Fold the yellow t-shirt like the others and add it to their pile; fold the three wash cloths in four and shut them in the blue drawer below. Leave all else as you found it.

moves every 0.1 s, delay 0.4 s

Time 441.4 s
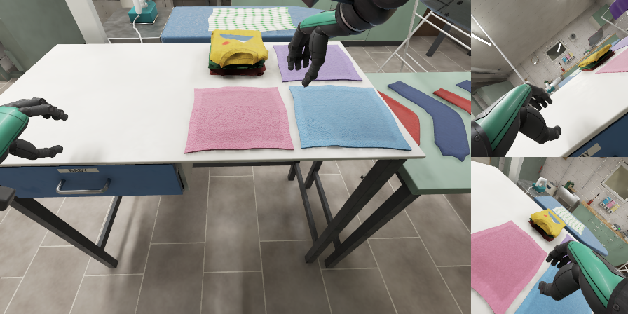C550 R533562360490599506474492596043t515518624i521576625m504575626r487576622l472578610e607539280 L410581331509574567490568427048t515485624i521421626m504422626r488422621l472419609e373526212 E500542

L500523473504497500500t500497500i500505500m500504500r500503500l500503500
L500522479503498500500t500494500i500503500m500502500
L501521486502498500500t500501500i500501500
L502520494502498500500t500496500i500503500m500502500
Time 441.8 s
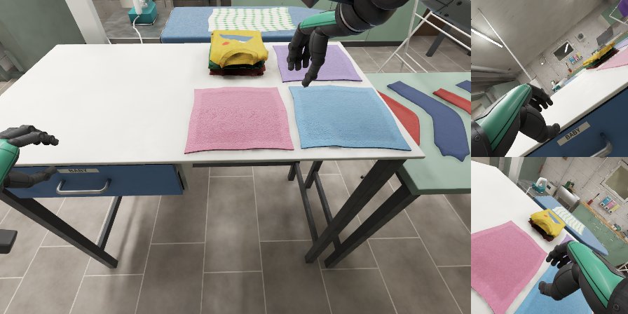C550 R533562361490599506474492596043t515518624i521576625m504575626r487576622l472578610e607539280 L409587321505569572496572431037t515478624i521427625m504426625r488426621l472424609e375526205 E500542

L503519498501498500500t500502500i500499500m500501500
L505518500500498500500i500499500
L506517500500498500500i500499500r500501500l500501500
L507516500
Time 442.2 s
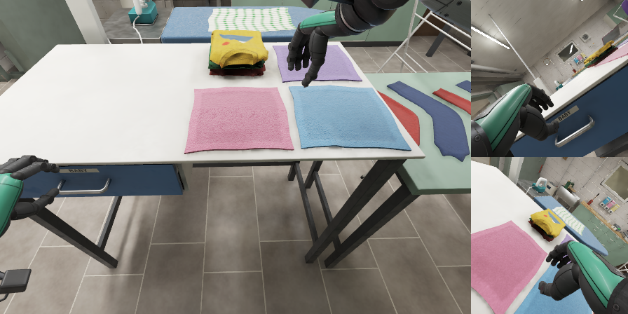C550 R533562361490599506474491596043t515518624i521576625m504575626r487576622l472578610e607539280 L409596313502566575498576434032t515476624i521430625m504429625r488428621l472426609e374526206 E500542

L506513500501499500500
L505510500
L503506500
hold
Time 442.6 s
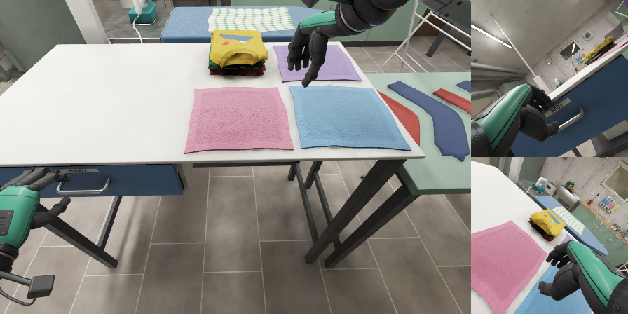C550 R533562361490599506474492596043t515518624i521576625m504575626r487576622l472578610e607539280 L411604313500565576500576435032t515477624i521430625m504430625r488429621l472427609e372531214 E500542

hold
hold
L500501502
L501503504t500496500i500503500m500501500r500501500l500501500
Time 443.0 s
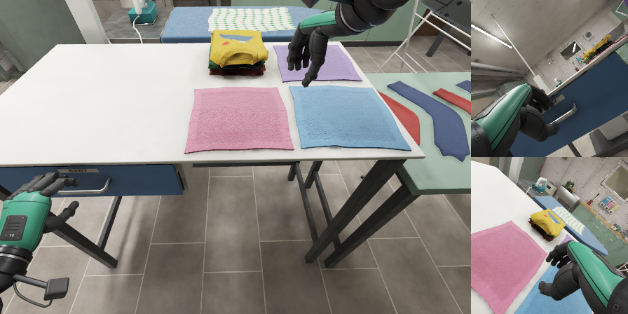C550 R533562361490599506474492596043t515518624i521576625m504575626r487576622l472578610e607539280 L413607313500564577500577436032t515477624i521430625m504430625r488429621l472427609e371534219 E500542

L501505506t500499500i500501500
L500507508t500496500i500503500m500502500
L500509510t500501500i500499500m499500500
L500510511i501500500
L500509510i500499500m500500501
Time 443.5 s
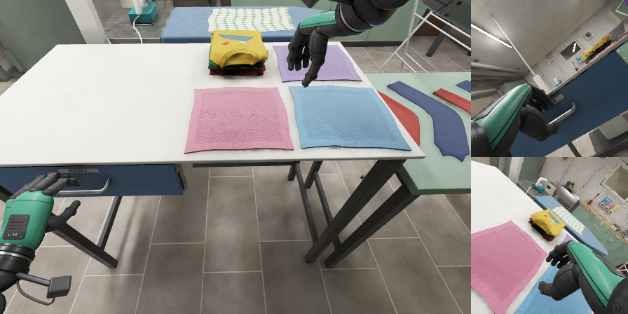C550 R533562361490599506474491596043t515518624i521576625m504575626r487576622l472578610e607539280 L413608314500564577500577436029t515475624i521431625m504430625r488430621l472428609e371535220 E500542

L500508509m500501500
L500506507
L500504505
hold
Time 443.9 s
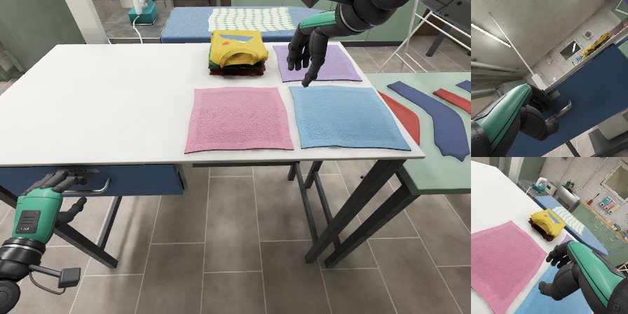C550 R533562361490599506474492596043t515518624i521576625m504575626r487576622l472578610e607539280 L413612318500564577500577436029t515475624i521431625m504431625r488430621l472428609e371538225 E500542

hold
Lt500499500i500503500m500502500r500502500l500503500
Lt500497500i500502500m500501500r500503500l500504500
Lt501486497i500508498m500504499
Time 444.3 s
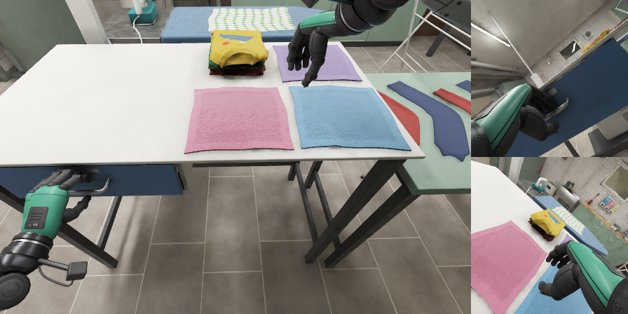C550 R533562361490599506474492596043t515518624i521576625m504575626r487576622l472578610e607539280 L413615321500564577500577436029t515475624i521431625m504432625r488430621l472428609e371540229 E500542

Lt500498500i500501500m500501500
Lt500493498i500505499m500503499
Lt499505502i500497501m500499501
Lt500497500i500502500m500501500r500503500l501503500
Lt500504502i500500501m500501501r500501500
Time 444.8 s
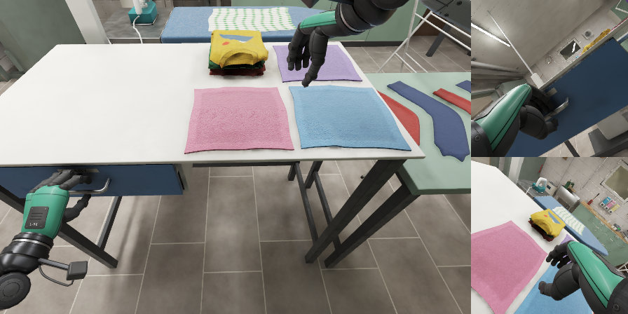C550 R533562361490599506474492596043t515518624i521576625m504575626r487576622l472578610e607539280 L413615321500564577500577436017t516468623i521437624m504434625r488433621l472432609e371540229 E500542

Lt500496499i500502499m500502499r500503500
Lt501486496i500507498m500505499
Lt500498500i500501500m500501500r500504500l500503500
Lt501490497i500505499m500502499r500506500l500505500
Lt502479491i500510496m501505498
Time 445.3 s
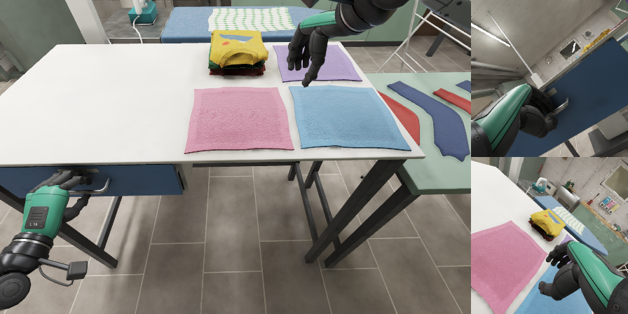C550 R533562361490599506474492596043t515518624i521576625m504575626r487576622l472578610e607539280 L413615321500564577500577436018t515469624i521437625m504436625r488435621l473434609e371540229 E500542

Lt503475488i499512495m501506497
Lt502480491i499507498m500504499
Lt501487496i500503500m500500501r500501500l500502500
Lt501489496i500502500
